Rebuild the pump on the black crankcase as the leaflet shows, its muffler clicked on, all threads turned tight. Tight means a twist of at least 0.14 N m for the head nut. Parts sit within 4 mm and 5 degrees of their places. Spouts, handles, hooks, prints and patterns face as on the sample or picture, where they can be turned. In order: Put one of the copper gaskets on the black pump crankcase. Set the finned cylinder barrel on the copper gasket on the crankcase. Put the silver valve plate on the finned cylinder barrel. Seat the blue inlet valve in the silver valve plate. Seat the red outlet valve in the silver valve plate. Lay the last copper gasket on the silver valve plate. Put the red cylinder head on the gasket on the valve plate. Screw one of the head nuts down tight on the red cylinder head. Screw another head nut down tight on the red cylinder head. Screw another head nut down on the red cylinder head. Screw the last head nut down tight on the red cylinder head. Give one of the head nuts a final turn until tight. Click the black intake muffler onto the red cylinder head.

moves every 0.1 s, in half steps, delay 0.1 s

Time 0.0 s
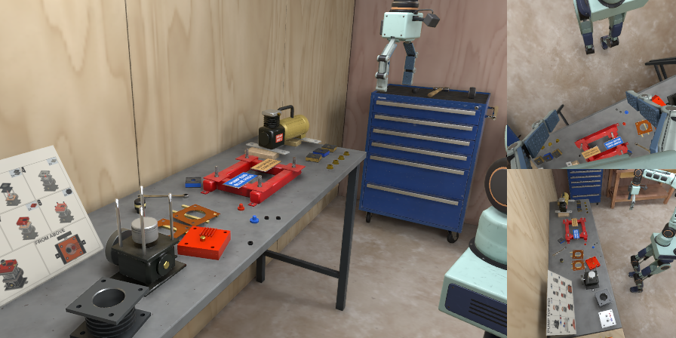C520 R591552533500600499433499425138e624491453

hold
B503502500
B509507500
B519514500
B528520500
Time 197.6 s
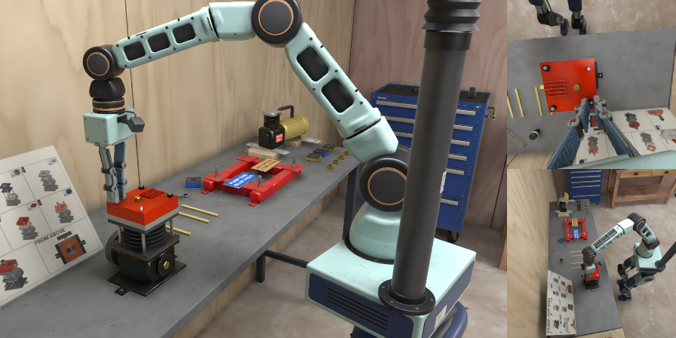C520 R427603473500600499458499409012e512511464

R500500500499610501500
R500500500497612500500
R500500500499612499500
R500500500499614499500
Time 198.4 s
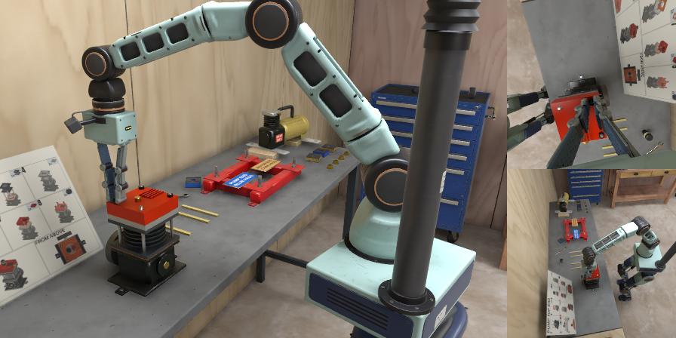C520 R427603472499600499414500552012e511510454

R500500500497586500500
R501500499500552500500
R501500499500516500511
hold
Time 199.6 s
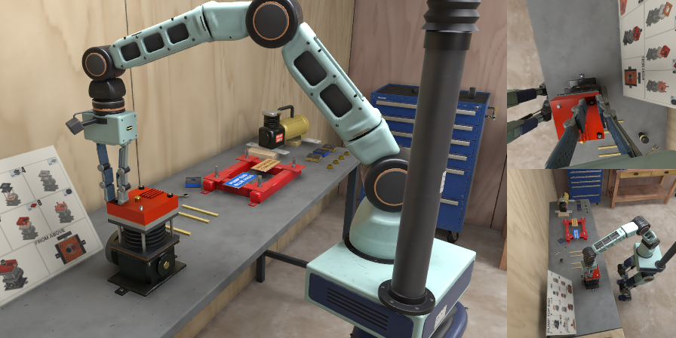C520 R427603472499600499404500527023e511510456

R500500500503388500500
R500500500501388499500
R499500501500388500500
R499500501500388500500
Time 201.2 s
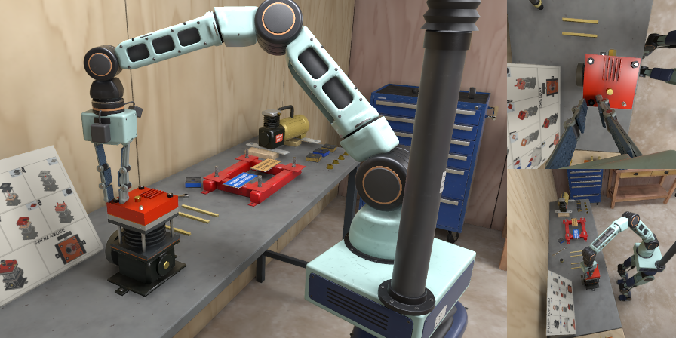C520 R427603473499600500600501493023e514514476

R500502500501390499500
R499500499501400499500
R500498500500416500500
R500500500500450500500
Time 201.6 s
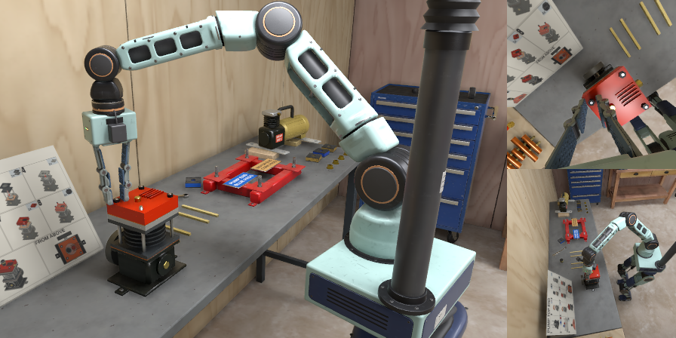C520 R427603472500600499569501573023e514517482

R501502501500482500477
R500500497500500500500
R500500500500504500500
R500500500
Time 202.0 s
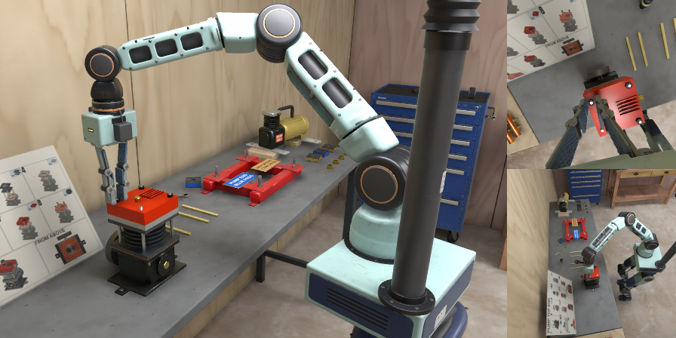C520 R427603473500600499558501582013e514518483

hold
hold
hold
hold
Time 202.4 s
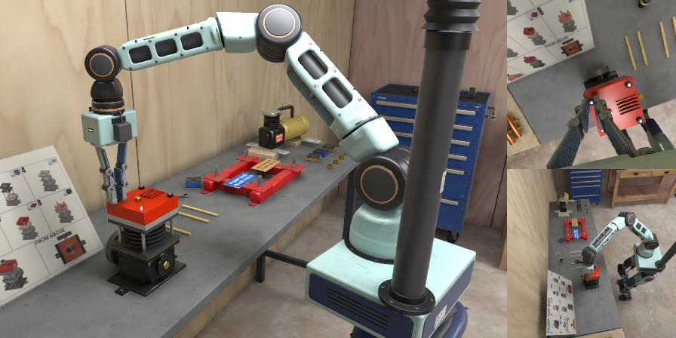C520 R427603473500600499558501581012e514518483

R500500500500534500500
R500500500499570501500
R500500500499590501500
R500500500500600500500
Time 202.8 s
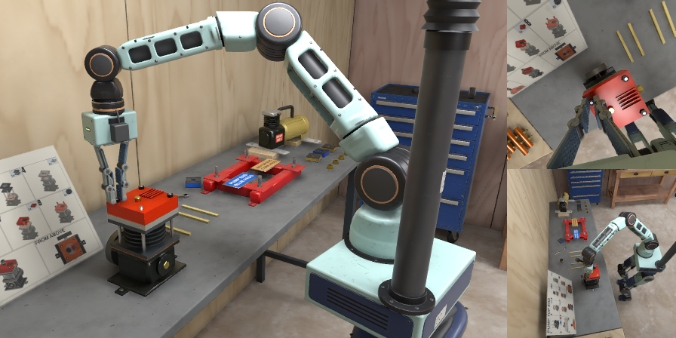C520 R427603473500600499577501564012e514517481

R500500500500606500500
R500500500497606500500
R500500500497604500500e499494484
R500500500499606499500
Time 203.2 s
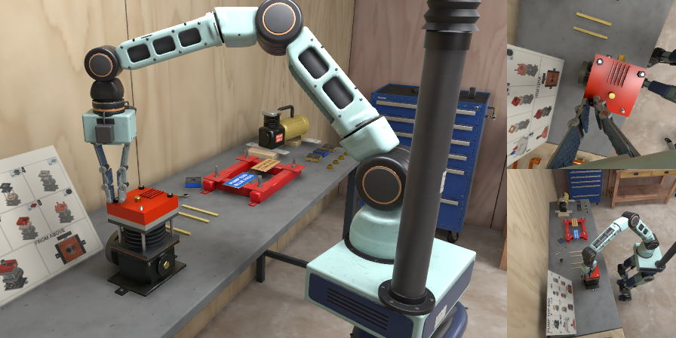C520 R427603473499600499600501493012e514514476

R500500500500608500500
R500500500500606500500
R500498500499606499500
R500498500497604500500
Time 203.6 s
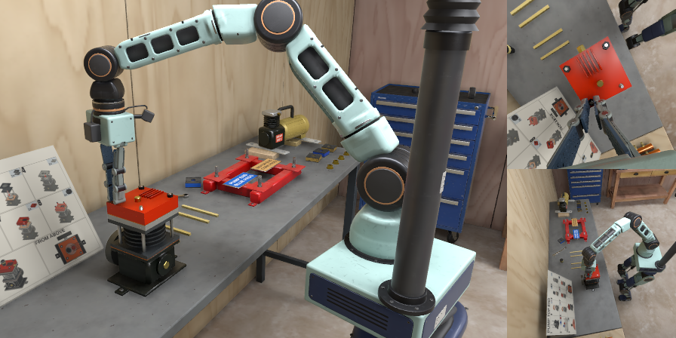C520 R427603473499600499565500424012e513512471

R500498500497606500500
R500498500500604500500
R500498500500604500500
R500498500499606499500
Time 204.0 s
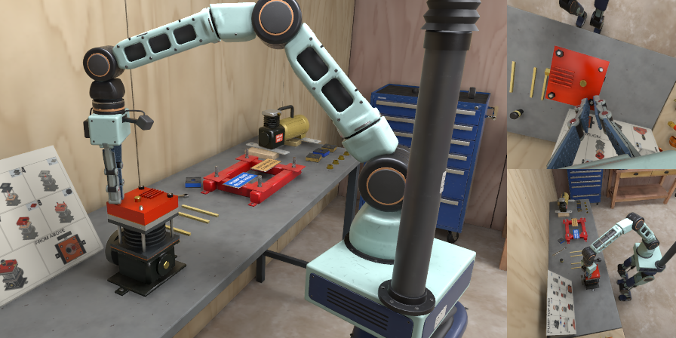C520 R427603473499600499493499400012e513511466

R500498500497606500500
R501498499499608501500
R501498499500606500500
R501498499499608499500
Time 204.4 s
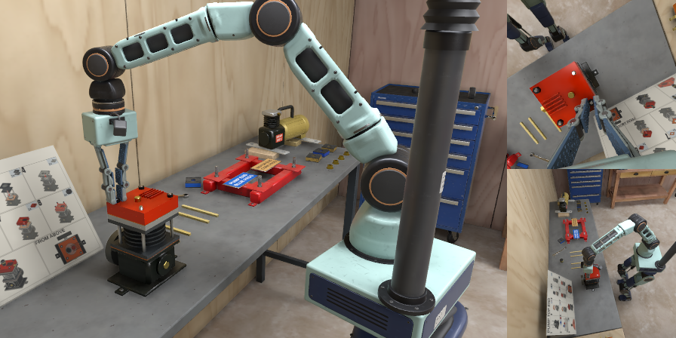C520 R427603473499600499417499444012e512510460

R500498500497604500500
R501498499499606501500
R501498499500606500500
R501500499499606499500
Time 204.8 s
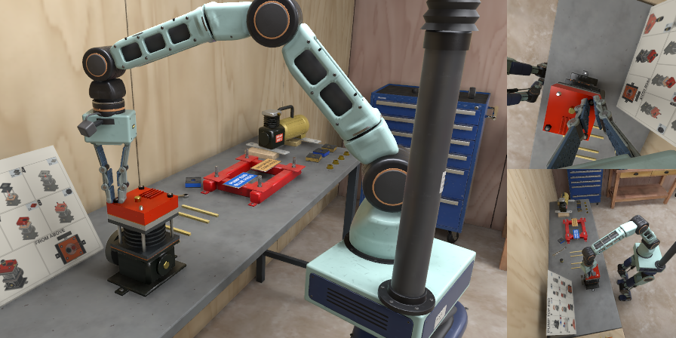C520 R427603473499600499400499508012e511510457

R500500500499596499500
R500500500499588499500
R501500499500578500500
R501498499500568500500
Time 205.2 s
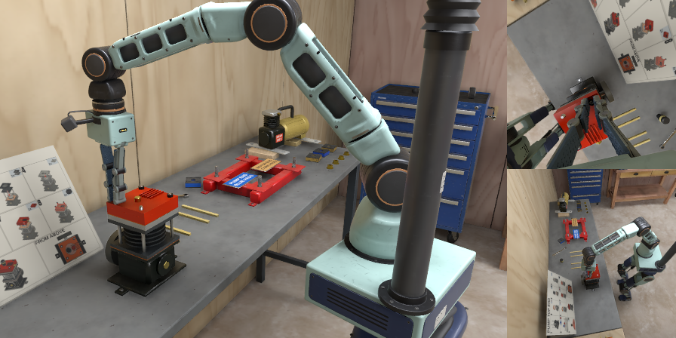C520 R427603473500600499436500577012e510511452

R500498500500556500500
R500498500499546499500
R500498500500528500500
hold
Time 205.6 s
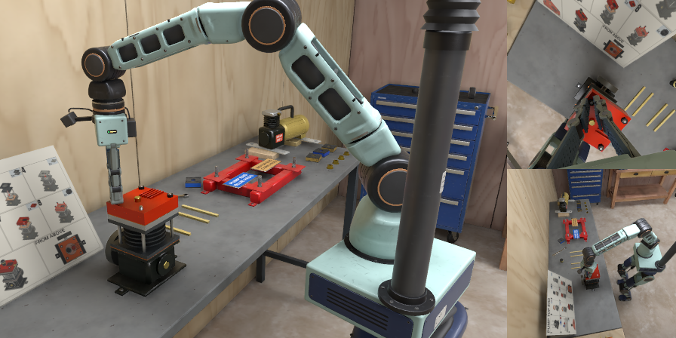C520 R427603473500600499467501594012e509511450

hold
hold
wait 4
R501496499500502500511
hold
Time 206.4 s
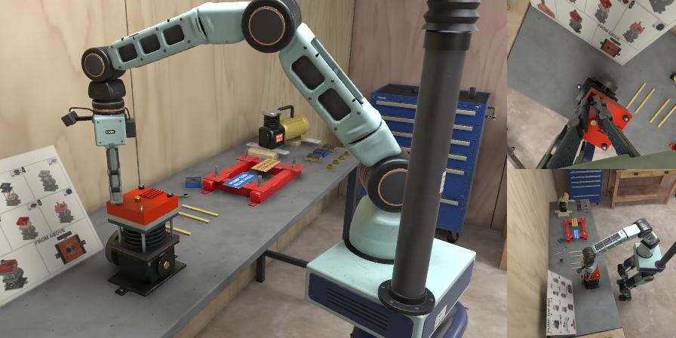C520 R427603473500600500470500595012e509511450

R501500501
hold
hold
hold
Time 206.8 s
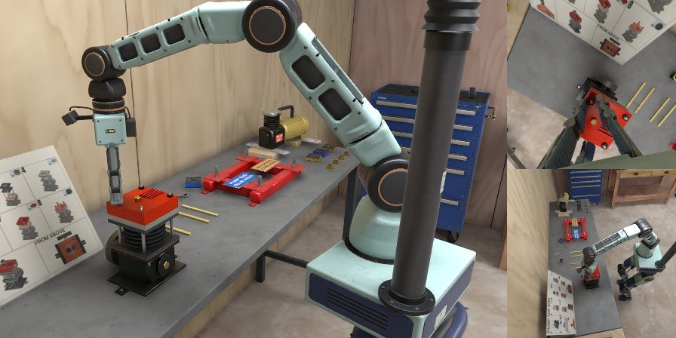C520 R427603473499600500471500596023e510511450

hold
hold
hold
R500502500
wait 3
R503480503
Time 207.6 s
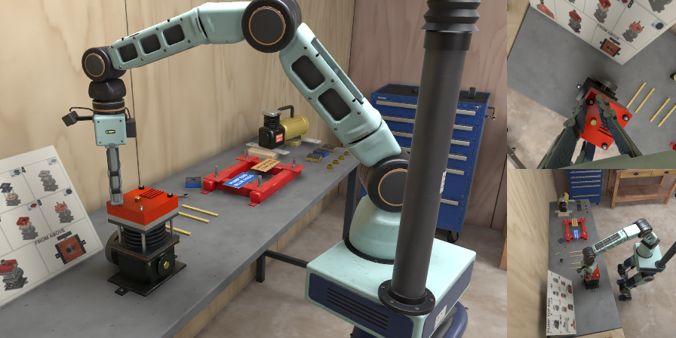C520 R427603473499600500471500596023e509511450

R511464512
R529466538
R548482562
R560494578
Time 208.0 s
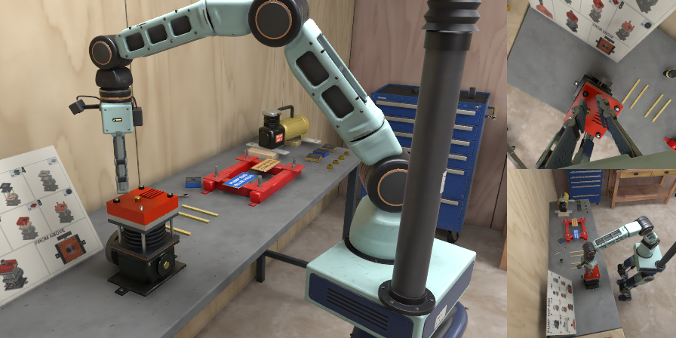C520 R431598478499600500471500596023e512509451

R564498583
R562502581
R560508581
R558526579
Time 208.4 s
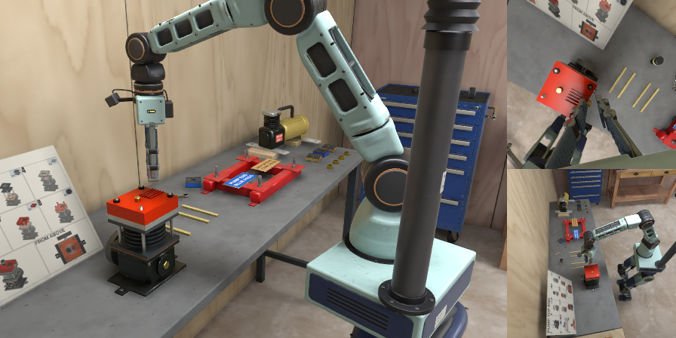C520 R444597496499600499471500596023e520504456

R556542574
R553552571
R553552571
R553552571
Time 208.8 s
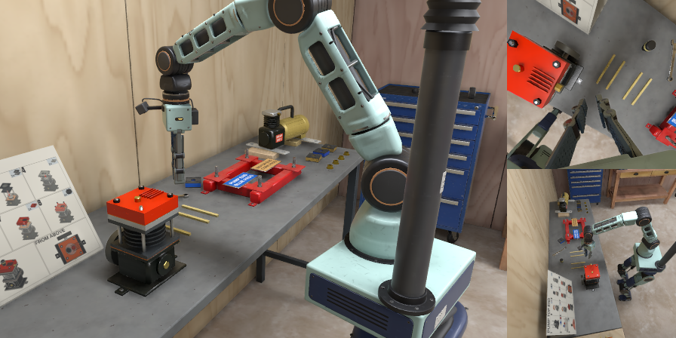C520 R457608513499600499471501596023e522504464

R554552572
R553552568
R549548563
R542542556
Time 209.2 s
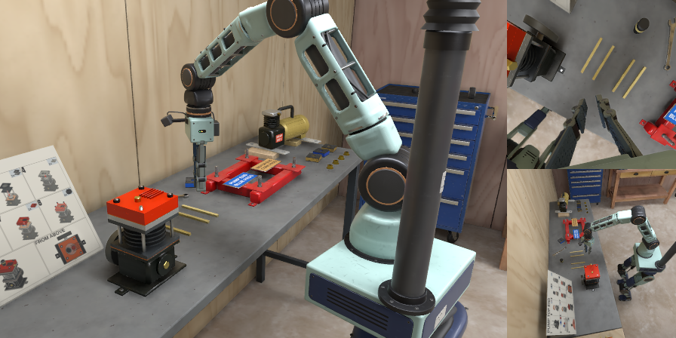C520 R467618527499600499471501596023e522506470

R533532546
R525524531
R516514521e503506519
R507506510
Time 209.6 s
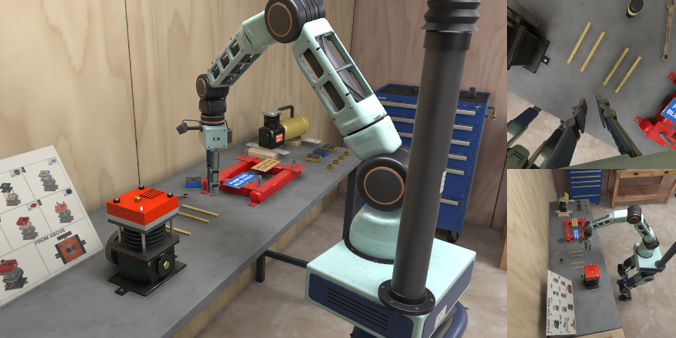C520 R474624536499600499471501596023e521509476

hold
R499500499
hold
hold
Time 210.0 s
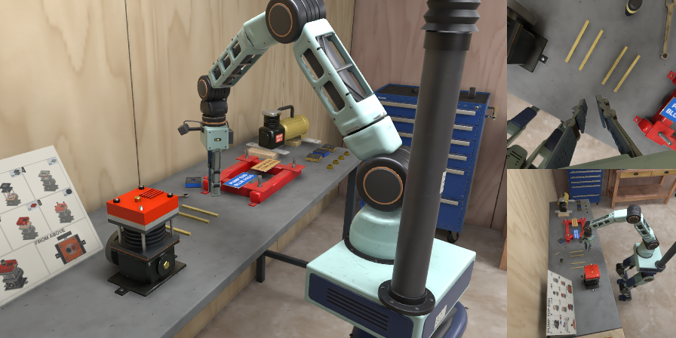C520 R474625536499600499471500596023e522509477

B501497500
B505493500
B509488500
B513484500
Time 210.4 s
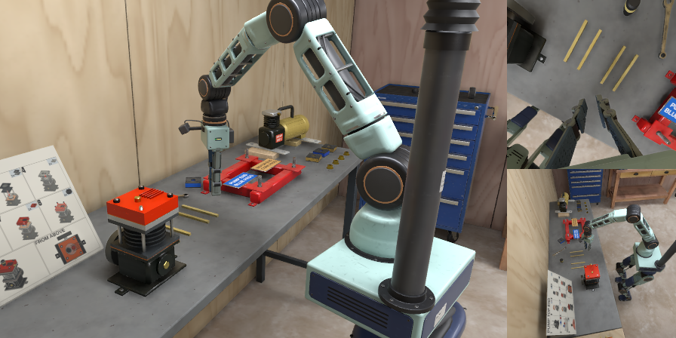C520 R475625539499600500471500596023e522509481

B516480500
B519476500
B522472500
B524469500
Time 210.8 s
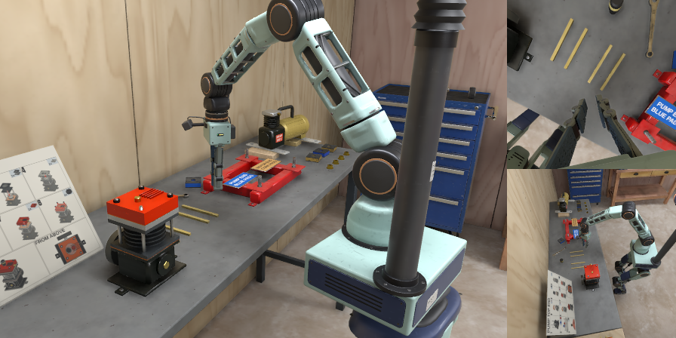C520 R475625550499600500471500596023e523509489

B526466500
B528465500
B529464500
B529463499
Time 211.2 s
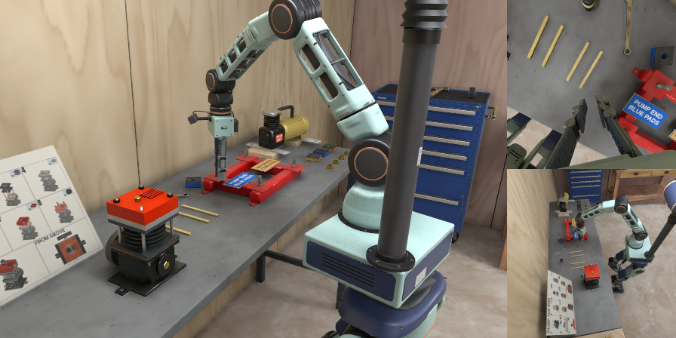C520 R477625569499600500471500596023e524509507

B529462499
B529463500
B528464500
B527466500
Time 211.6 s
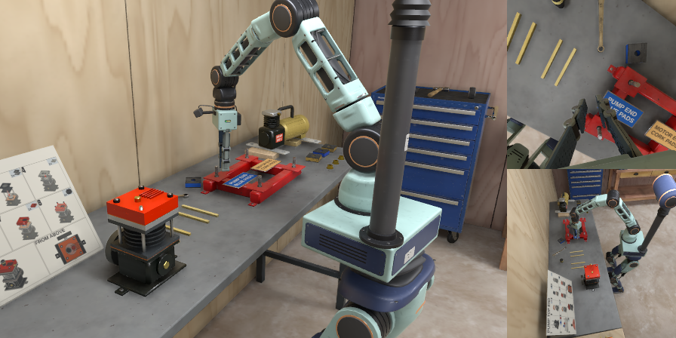C520 R478625590499600499471500596023e525509528

B525468500
B523471500
B521474500
B518477500
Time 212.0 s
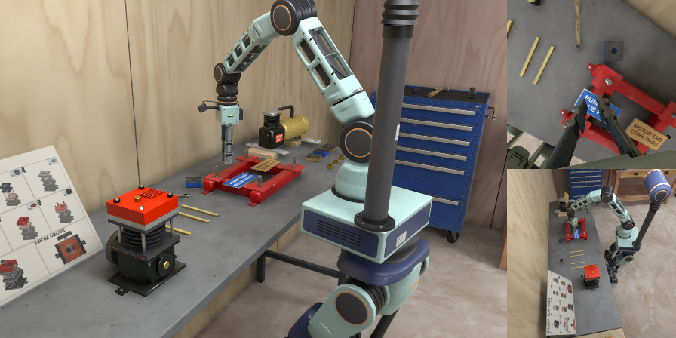C520 R479625607499600499471500596023e526509546

B514482500
B511486500
B507491500
B503495500
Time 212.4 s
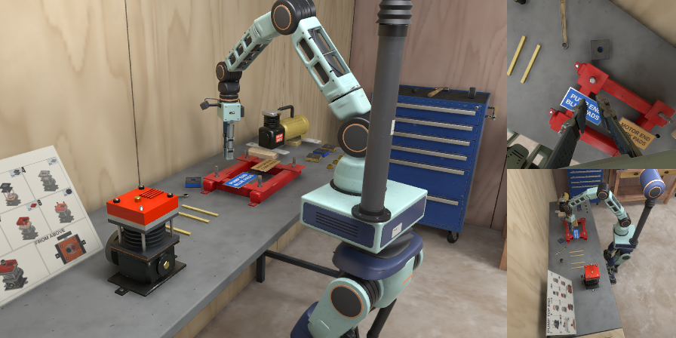C520 R480625617499600499471500596023e527509557

hold
hold
hold
hold
R504500504500494500500
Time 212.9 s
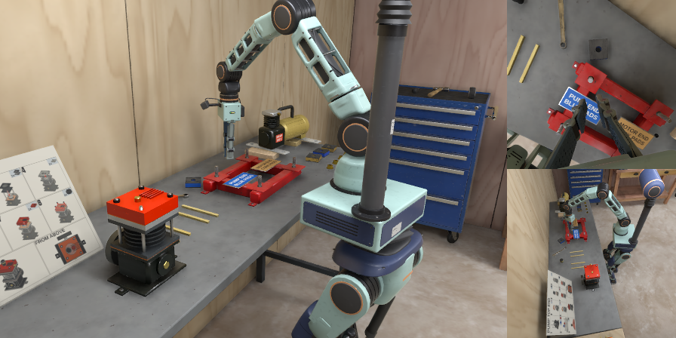C520 R480625617499600499471500596023e527509558

R507500510500484500500
R512500519500476500500
R516502523500468500500
R520502525500464500500
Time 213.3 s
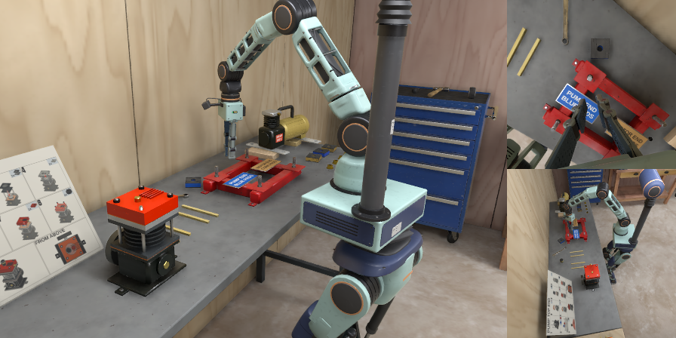C520 R481625619499600499461500592023e528509559

R520502525500462500500
R518502526501464499500
R518502526501462499500
R517500525500462500500
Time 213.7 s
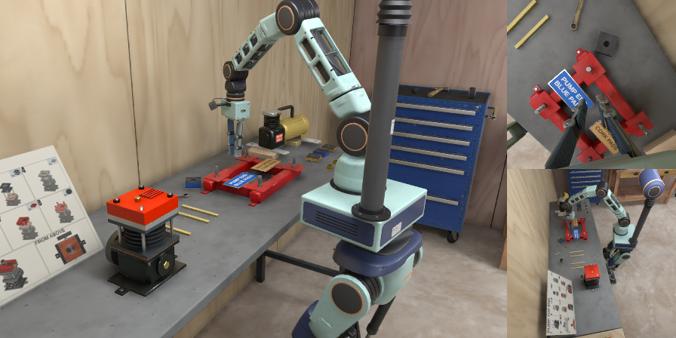C520 R486625625500600499435500576023e531510565

R518500526500462500500
R518502526500464500500
R518502526500462500500
R518502526501462501500
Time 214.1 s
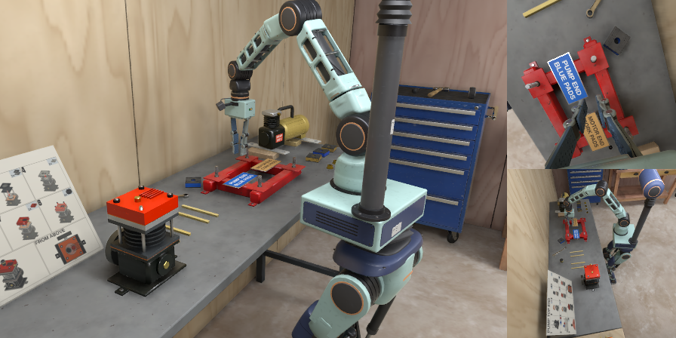C520 R490626631500600499416500555023e533511569

R518502526503462500500
R520502525501464499500
R518500526500462500503
R518500526500462500500
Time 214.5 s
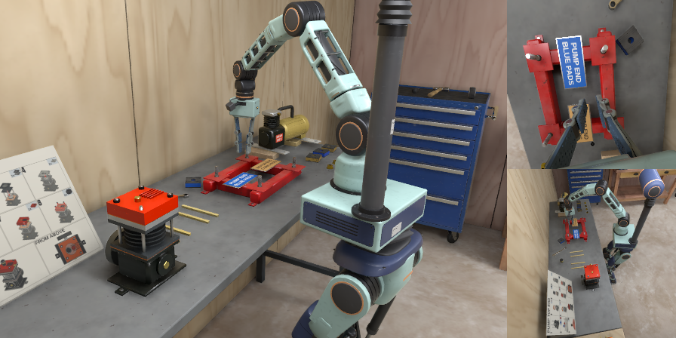C520 R493626636500600500405500532023e536512572

R520500528500462500500
R518502526500464500500
R518502526501464499500
R517502525501462499500
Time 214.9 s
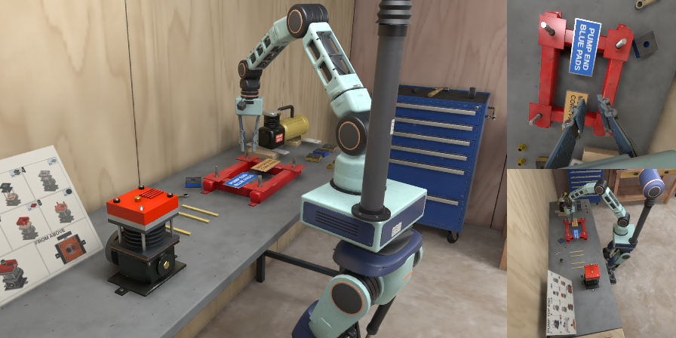C520 R497626642499600499400499504026e539513577

R520502525500462500500
R521502527500462500500
R518500526500462500500
R517502525500464500500
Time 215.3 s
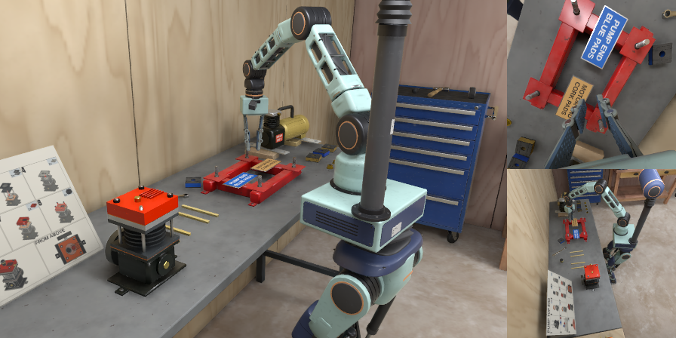C520 R502626647500600500403499476026e542515581

R520502528501462499500
R518502526500462500500
R518500526500462500500
R520502528501462499500
